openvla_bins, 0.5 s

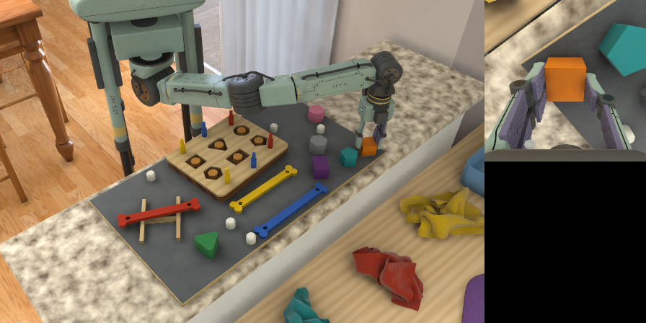R 369 -60 1397, -1 74 68, -99 11 -12, 43. Base. Camera 954, 0 -74 -68

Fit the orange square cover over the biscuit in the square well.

83 94 87 129 115 116 72 128 128 128
